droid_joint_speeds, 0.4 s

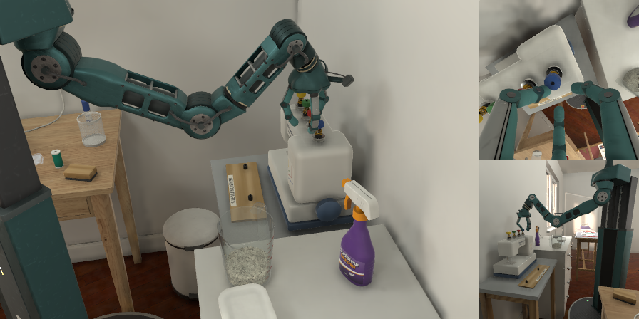R joints 48 56 81 24 -103 155, 487 -384 301, 0 1 -100, -98 18 1, 41, tips 0 -24 150, 27 16 152, -27 15 152. Torso joints 626. Base. Camera -476 -979 909, 64 55 -53, 62 -78 -5

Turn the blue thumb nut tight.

[0.02, 0.16, -0.40, 0.24, 0.07, -0.43, 0.84, 0.000, 0.037, -0.009, -0.031, -0.019, -0.012, 0.033, -0.019, -0.012, 0.000, 0.001, 0.000, -0.002]
